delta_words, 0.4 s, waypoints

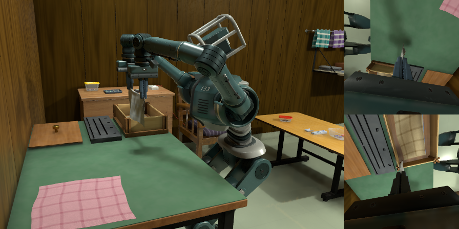R -193 226 1310, 0 100 0, 93 0 36, 2. L -111 226 1110, 0 100 1, -93 1 -36, 2. Base. Camera 458, 0 26 97, 100 -2 0

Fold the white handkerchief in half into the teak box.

R left 19 up 2 away 56 tipaway 0 close 2 L left 19 up 2 away 56 tipaway 0 close 2 B500500500
